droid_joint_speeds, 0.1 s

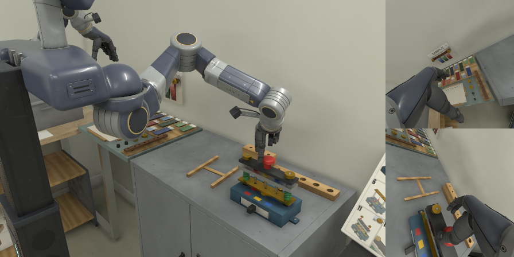R joints -14 109 110 92 -75 -87 -120, 497 -311 1073, 0 0 -100, 75 66 0, 58, tips 21 9 124, 24 82 126, 7 81 125, -10 40 66, -22 39 59. L joints 87 99 -31 118 99 -113 48, 323 331 1303, 0 -1 -100, -97 -26 0, 96, tips 15 12 123, 21 -106 124, 4 -106 125, -13 -107 122, -28 -104 102. Torso joints 668. Base. Camera -253 -840 1555, 60 69 -40, 75 -67 -2

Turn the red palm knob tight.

[0.00, -0.06, 0.01, -0.23, 0.04, 0.07, 0.20, 0.58, 0.000, 0.000, 0.000, 0.000, 0.000, 0.000, 0.000, 0.000, 0.000, 0.000, 0.000, 0.000, 0.000, 0.000, 0.000, -0.01, 0.01, -0.01, 0.00, -0.01, 0.00, 0.01, 0.00, 0.000, 0.000, 0.000, 0.000, 0.000, 0.000, 0.000, 0.000, 0.000, 0.000, 0.000, 0.000, 0.000, 0.000, 0.000, 0.000, 0.000, 0.000, 0.00]
